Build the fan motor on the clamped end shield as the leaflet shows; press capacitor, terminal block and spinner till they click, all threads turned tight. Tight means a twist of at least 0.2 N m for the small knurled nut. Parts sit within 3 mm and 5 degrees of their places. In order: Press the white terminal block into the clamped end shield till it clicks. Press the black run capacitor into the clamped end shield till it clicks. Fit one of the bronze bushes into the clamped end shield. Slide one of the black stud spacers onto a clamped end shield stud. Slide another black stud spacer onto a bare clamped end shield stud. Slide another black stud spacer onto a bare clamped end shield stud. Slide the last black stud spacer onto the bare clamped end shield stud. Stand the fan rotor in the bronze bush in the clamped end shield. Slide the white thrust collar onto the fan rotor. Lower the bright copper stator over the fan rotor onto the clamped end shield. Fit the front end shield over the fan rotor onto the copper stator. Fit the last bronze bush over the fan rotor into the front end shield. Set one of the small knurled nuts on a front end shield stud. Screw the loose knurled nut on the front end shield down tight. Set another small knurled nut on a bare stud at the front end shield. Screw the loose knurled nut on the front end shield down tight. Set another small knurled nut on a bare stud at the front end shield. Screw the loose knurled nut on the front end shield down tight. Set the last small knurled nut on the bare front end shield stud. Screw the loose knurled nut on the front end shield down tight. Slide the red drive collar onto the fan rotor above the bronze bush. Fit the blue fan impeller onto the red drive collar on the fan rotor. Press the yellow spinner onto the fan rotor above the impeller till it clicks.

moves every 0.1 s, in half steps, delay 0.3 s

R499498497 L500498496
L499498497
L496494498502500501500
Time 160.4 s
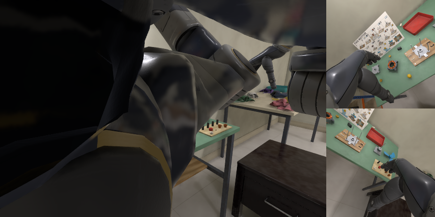C515 R588517391500600500446500584096t515488623i521606624m504606625r487607622l472604602e641524339 L475502374500600499553500415096t515512623i521394624m504394625r487393622l472396602e527505316

L493488501506500500500e494502504
L490480503511500500500e488504508
R500498496 L485474505513500501500e480502513
L480466507516500502500e477504514
L479458509519502501500e472504517
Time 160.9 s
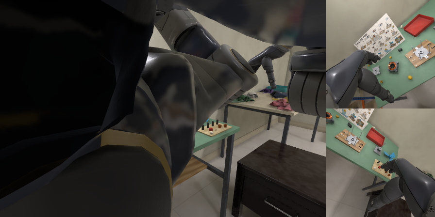C515 R588517391500600500446500584096t515488623i521606624m504606625r487607622l472604602e641524339 L474500375499600502553502415096t515512623i521394624m504394625r487393622l472396602e526505316

L477450508523502503500e461504523
L477444508524504505500e456506523
L477440508525506508500e458506519
L478436506526506511500e450506521
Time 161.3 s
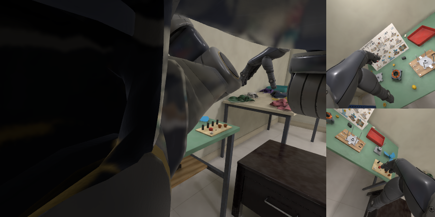C515 R588517391500600500446500584096t515488623i521606624m504606625r487607622l472604602e641524340 L470492377498599515553514416096t515512623i521394624m504394625r487393622l472396602e521505320

L481430503527508513500e439508523
L485430500528510516500e435508521
L490432498527512518500e432508518
L499434497524516521500e429506514
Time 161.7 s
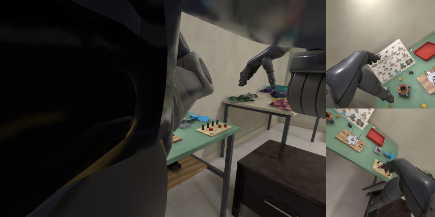C515 R588516391500600500446500584096t515488623i521606624m504606625r487607622l472604602e641524339 L465478380492594533547533418096t515512623i521394624m504394625r487393622l472396602e511506324

L505442498521518524500e422506511
L512450496515518526500e417504507
L519464497510520528500e410510503
L522480498506522528500e405510496
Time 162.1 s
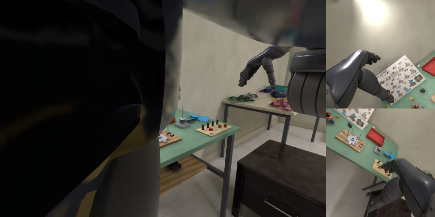C515 R588517391500600500446500584096t515488623i521606624m504606625r487607622l472604602e641524339 L463463382483584551532554422096t515512623i521394624m504394625r487393622l472396602e496508329

L520498499501524529500e405508489
L513516499494524530500e404504482
L503532497487522527500e398502474
L486548492482520523500e394502463
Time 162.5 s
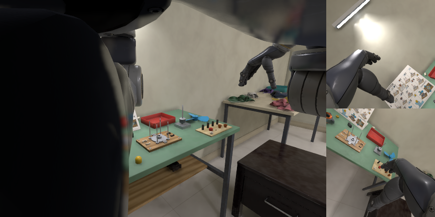C515 R588517391500600500446500584096t515488623i521606624m504606625r487607622l472604602e641524339 L467456382474576560507563423096t515512623i521394624m504394625r487393622l472396602e477509329

L466556484479518520500e390502451
L449558477476514516500e393500439
L437558468476510512500e400498432
L431556457478508506500e413502428
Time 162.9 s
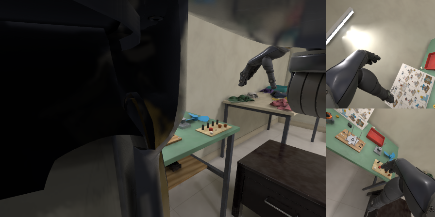C515 R588517391500600500446500584096t515488623i521606624m504606625r487607622l472604602e641524339 L466465382468576556483553417096t515512623i521394624m504394625r487393622l472396602e454510323

L432554451477508504500e419502422
L434554445476508501500e425498413
L438554440476506497500e435500411
L444554436476504495500e445498411
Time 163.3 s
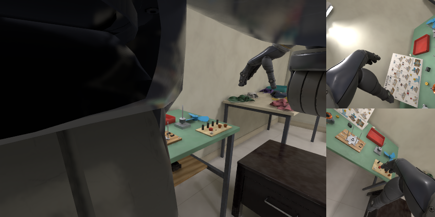C515 R588517391500600500446500584096t515488623i521606624m504606625r487607622l472604602e641524339 L452478374465582544473536411096t515512623i521394624m504394625r487393622l472396602e432510309

L450554432477504493500e453498408
L455550430478504491500e460498406
L460546428479502489500e470498410
L468542429480502485500e477496413
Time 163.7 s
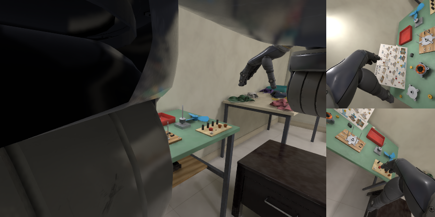C515 R588517391500600500446500584096t515488623i521606624m504606625r487607622l472604602e641524339 L439491361468590530469520407096t515512623i521394624m504394625r487393622l472396602e418510289

L474540431481502484500e484498418
L480536433483502484500e489498422
L484530438486500486500e494498429
L489524442489500485500e498498435
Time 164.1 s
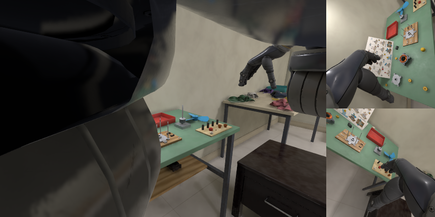C515 R588517391500600500446500584096t515488623i521606624m504606625r487607622l472604602e641524339 L431501345477596516469509405096t515512623i521394624m504394625r487393622l472396602e410510269

L492522445489500485500e502498442
L494518452490500487500e503498450
L498514458492500488500e504498458
L499510465494498489500e504500463
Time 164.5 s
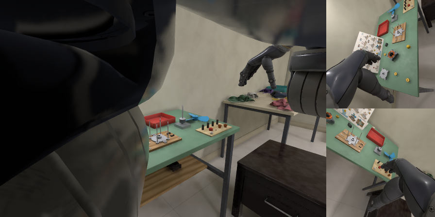C515 R587517391500600500446500584096t515488623i521606624m504606625r487607622l472604602e641524339 L428508332488599507469503405096t515512623i521394624m504394625r487393622l472396602e409510252

L501508472495498491500e506496468
L500506478497500492500e502498479
L500504483e503500486
L500502489499500497500
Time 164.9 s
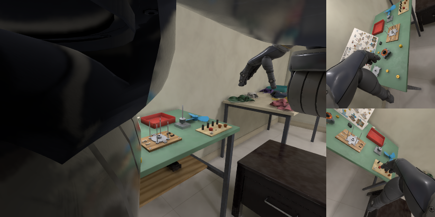C515 R587517391500600500446500584096t515488623i521606624m504606625r487607622l472604602e641524339 L428511323497600501470500405096t515512623i521394624m504394625r487393622l472396602e410510242

hold
hold
hold
hold
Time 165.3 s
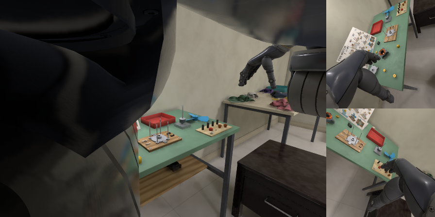C515 R587517391500600500446500584096t515488623i521606624m504606625r487607622l472604602e641524339 L428512320500600500470500405096t515512623i521394624m504394625r487393622l472396602e411510238

L501498498
L502498496
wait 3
B502498500
B507494501
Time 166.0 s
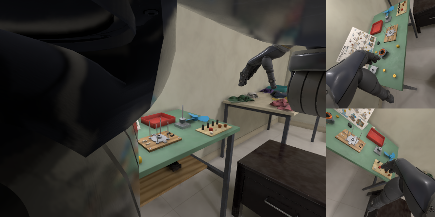C515 R587517391500600500446500584096t515488623i521606624m504606625r487607622l472604602e641524339 L428512320500600500470500405096t515512623i521394624m504394625r487393622l472396602e411510238

B514488502
B521482503
B527476503
B532471504
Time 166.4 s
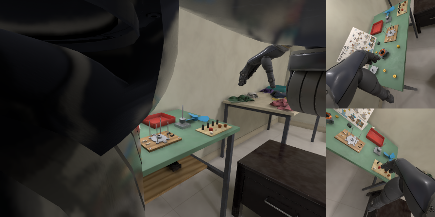C515 R587516393500600500446500584096t515488623i521606624m504606625r487607622l472604602e641524341 L428511322500600500470500405096t515512623i521394624m504394625r487393622l472396602e411510240

B537467505
B542464505
B545461505
B548458506
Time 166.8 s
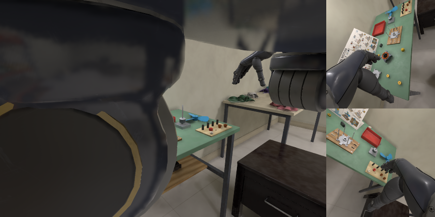C515 R589516411500600500445500584096t515488623i521606624m504606625r487607622l472604602e643524357 L430512338500600500471500404096t515512623i521394624m504394625r487393622l472396602e414510253

B551456507
B552455507
B552455506
B551455506
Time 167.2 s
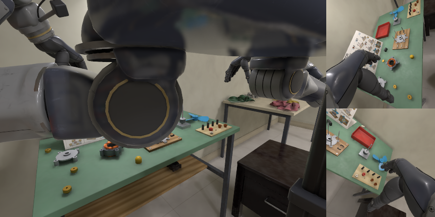C515 R590516438500600500444500583096t515488623i521606624m504606625r487607622l472604602e645524385 L433512363500600500473500404096t515512623i521394624m504394625r487393622l472396602e418510277

B550456506
B548458506
B545461506
B541464506
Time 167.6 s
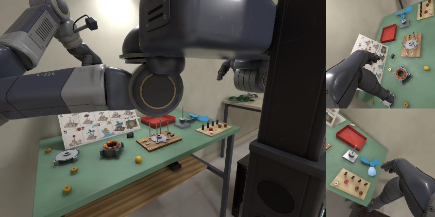C515 R591517470500600500442500582096t515488623i521606624m504606625r487607622l472604602e647524417 L436512391500600500475500403096t515512623i521394624m504394625r487393622l472396602e422510305

B536468505
B531473504
B526478503
B520483502
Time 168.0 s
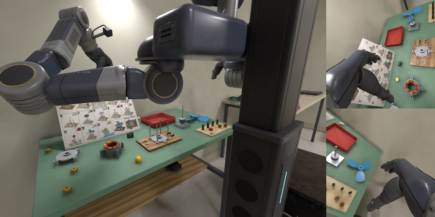C515 R591517496500600499441500581096t515488623i521606624m504606625r487607622l472604602e648524445 L438512415500600500476500403096t515512623i521394624m504394625r487393622l472396602e425510329

B513488501
B506494501
hold
hold
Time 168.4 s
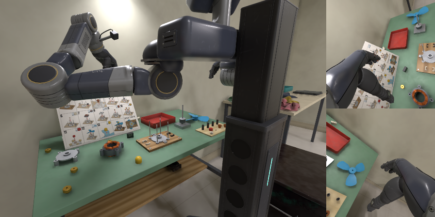C515 R592517510500600499440500580096t515488623i521606624m504606625r487607622l472604602e649524461 L438512427500600500477500403096t515512623i521394624m504394625r487393622l472396602e427510343

hold
hold
hold
hold
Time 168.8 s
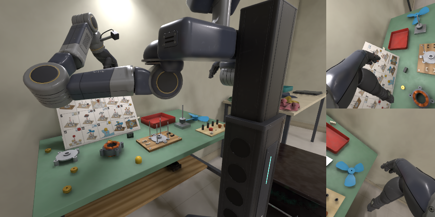C515 R592516511500600500440500580096t515488623i521606624m504606625r487607622l472604602e649524463 L438511427500600500477500403096t515512623i521394624m504394625r487393622l472396602e427510345

hold
hold
hold
hold
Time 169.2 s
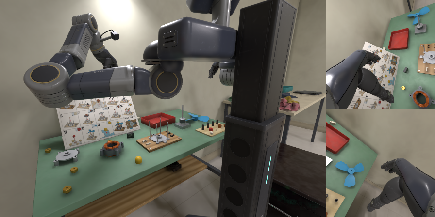C515 R591517511500600500440500580096t515488623i521606624m504606625r487607622l472604602e649524464 L438512428500600500477500403096t515512623i521394624m504394625r487393622l472396602e427510345

hold
Ri501500500r500489501l500498501
Ri502500500m501500500r500458494l502476507
Ri502500500m502500500r502437467l506446496
Rm502500500r503450448l507439468
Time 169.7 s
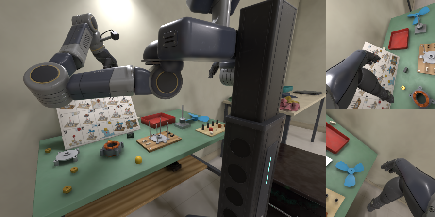C515 R591517511500600500440500580096t515488623i521606624m504606625r487606622l472604602e649524464 L438512428500600500477500403096t515512623i521394624m504394625r487393622l472396602e427510345

Rl505462455
Rl501489465
Rl500500486
Rr500501495l501500495
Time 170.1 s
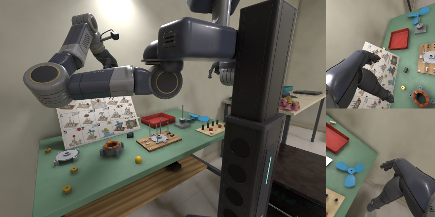C515 R591517511500600500440500580096t515488623i523606624m506606625r490540580l478541586e649524464 L438512428500600500477500403096t515512623i521394624m504394625r487393622l472396602e427510345

Rl501501497
Rr500500498l501501499 Li501500500r500511501l500502501
Rr500500499l500501499 Li502500500m501500500r500542494l502524507
Li502500500m502500500r502563467l506554496
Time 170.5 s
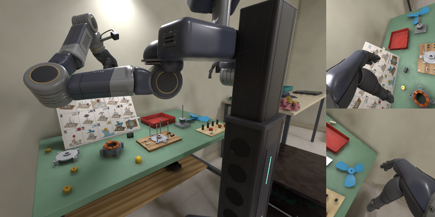C515 R591517511500600500440500580096t515488623i523606624m506606625r490540568l479538562e649524464 L438512428500600500477500403096t515512623i521394624m504394625r487393622l472396602e427510345

Lr503550448l507561468
Ll505538455
Ll501511465
Ll500500486
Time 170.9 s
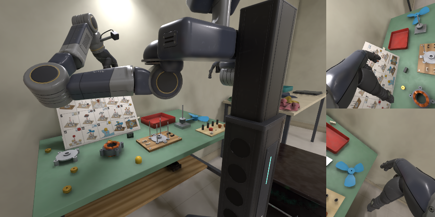C515 R591517511500600500440500580096t515488623i523606624m506606625r490540566l479539560e649524464 L438512428500600500477500403096t515512623i523395624m505394625r488450602l476438605e427510345

Rt500501500i500498501m500499500 Lt500499500i501502501m500501500r500499495l500498494
R487504499500498500500t500509501i500488501m500491500 L504510491t500491501i501512501m500509500
R468512500500494500500t500512501i500486501m500488500 L510528480t500489501i500514501m500512500
R441522502502492501500t500514501i501489500m500488500 L515552469t500486501i500511500m500512500
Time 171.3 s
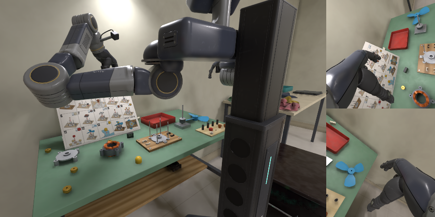C515 R591517511500600500440500580096t515488623i523606624m506606625r490540566l479539560e649524464 L438512428500600500477500403096t515512623i523394624m506394625r490460570l478462563e427510345

R417530503502488501500t500510501i501490500m500488500 L518574462t500488500i500510499m500512500e524562458
R405536505502486501500t500507500i500489500m500488500 L515588463t500487500i500511500m500512500e531574454
R403536504502486501500t500506500i500489500m500488500 L512594470t500487500i500512500m500512500e536578459
R403536504502486501500t500507500i500489500m500488500 L510598480t500495500i500505500m500510500e539578468
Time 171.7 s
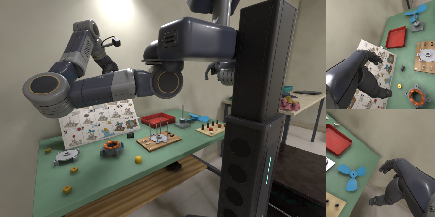C515 R582520512500600500436500577075t515501624i524591626m506593625r490540566l479539560e646525467 L441520423500600500477500403075t515498624i524409626m506407625r490459566l479461560e429516341

R403536506502486501500t500510500i500488500m500488500 L506598490t500497500i500504500m500505500e542574476
R405538507502484501500t500510500i500489500m500488500 L504582495t500497500m500503500e537562483
R405538505504484502500t500510500i500494500m500495500 L502560496t500501500i500501500e529546492
R405536505504486502500t500510500i500497500m500495500 L501536498t500490499i500506500m500506499r500500498l500500499e517526496
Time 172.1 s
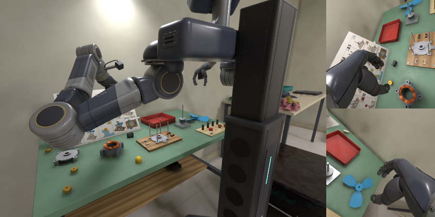C515 R560529514500600501428500570051t515510625i524576626m506577625r490540566l479539560e638527478 L443542418500600500477500403050t515486624i524421625m506421625r490459566l479461560e437533332

R405534505502486501500t500504499i500496499m500496499l500500499 Lt500499500i500501500m500501500r500501500l500501500
R405536507502486501500t502518495i499489497m500488496r500500497l500500498 Lt500489499i499505499m500504499r500500499l500500499
R405536507504486502500t500505499i500498499m500498499r500500499l500500499e436506535 Lt500503500i500497500m501497500r500500501l501500500
R405536507503486503500t501516496i499495498m500495498r500500498l500500499e439504529 Lt500503500
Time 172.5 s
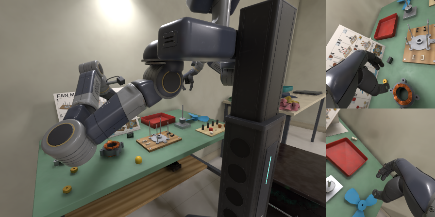C515 R539537515500600502421499561030t515523625i524567626m506568625r490540566l479539560e627528488 L443553418500600500477500403041t515481624i524425625m506426625r490459565l478461559e443543329

R405536507501486503500t499494502i500506501m500506502r500500502l500500501
R405536507502486501500i500505502 Li500499500
R405536507504486502500
R405536507503486503500
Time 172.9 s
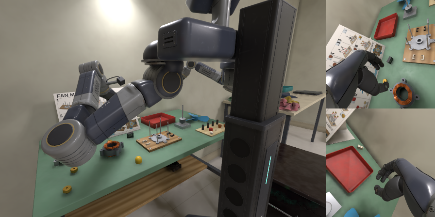C515 R517545517499600503414498551010t516536622i523561623m506562623r490540564l479539558e612529496 L443553418500600500477500403043t515482624i524424625m507424625r490460566l479461559e443543329

R406538507501486503500
R406536507502486501500e423500508
R406536507504486502500e423498503
R406536509503486503500e421500498
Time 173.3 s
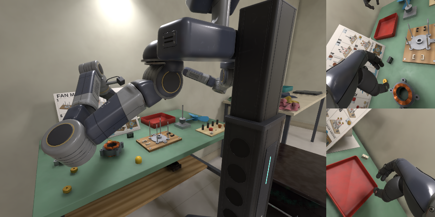C515 R495554519499600504409497542025t515527624i523567626m506567625r490540566l479539559e595531501 L443553418500600500477500403045t515483624i524423625m507423625r490460566l479461559e443543329

R404536508501486503500
R406536507501486503500
R406536507503486503500
R417546507503488503500
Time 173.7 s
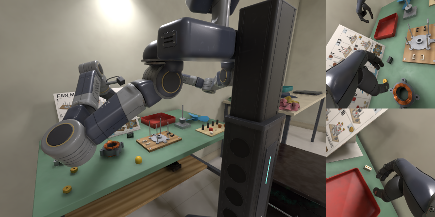C515 R474562520498600505405497531025t515527624i523567626m506567625r490540566l479539559e578530502 L443553418500600500477500403045t515483624i524423625m507423625r490460566l479461559e443543329

R432560507501490503500
R458564507501494503500
R483552504
R501532503
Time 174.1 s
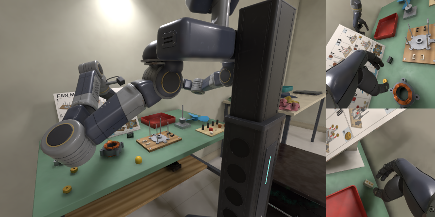C515 R454572522497600505402496521025t515527624i523567626m506567625r490540566l479539559e559531498 L443553418500600500477500403045t515483624i524423625m507423625r490460566l479461559e443543329

hold
hold
hold
hold
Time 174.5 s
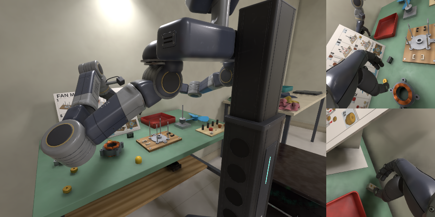C515 R450582522496600506402495519025t515527624i523567626m506567625r490540566l479539559e552535493 L443553418500600500477500403045t515483624i524423625m507423625r490460566l479461559e443543329

hold
hold
R504496500 L504498502
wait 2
R504500500
R507510503500498500500e500500500
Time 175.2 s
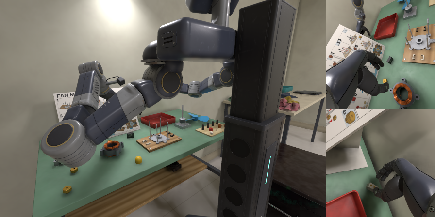C515 R450582522496600506402495520025t515527624i523567626m506567625r490540566l479539559e553535494 L443553418500600500477500403045t515483624i524423625m507423625r490460566l479461559e443543329

R510520506500496500500e500502500
R509528506 L504500500
R506530502
R502526501
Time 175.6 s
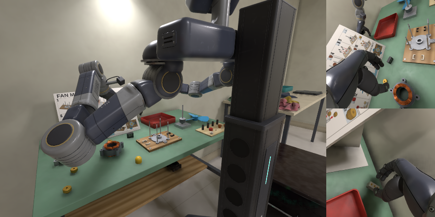C515 R451583523496600506402495519025t515527624i523567626m506567625r490540566l479539559e553535494 L443553418500600500477500403045t515483624i524423625m507423625r490460566l479461559e443543329

R502522501
R503514499
L503498499
hold
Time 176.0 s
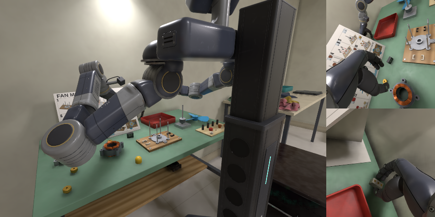C515 R451590524496600506402495518025t515527624i523567626m506567625r490540566l479539559e553537493 L443553418500600500477500403045t515483624i524423625m507423625r490460566l479461559e443543329

hold
Rt500505500i500494499m500496500
hold
Ri500494500m500496500
Rt500504500i500496500m500496500
Ri500496500m500496500
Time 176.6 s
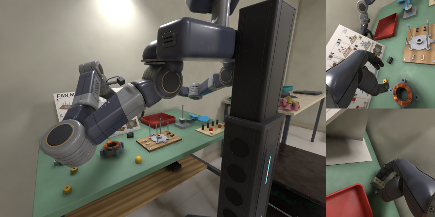C515 R451591524496600506402495518023t515527624i523565626m506566625r490540566l479539559e553538492 L443553418500600500477500403045t515483624i524423625m507423625r490460566l479461559e443543329

Rt500499500i500499500m500496500
Rt500504499i500498499m500499499
Rt501513496i499494498m500496498r500500497l500500498
Rt502522492i498490496m500493496l501500497
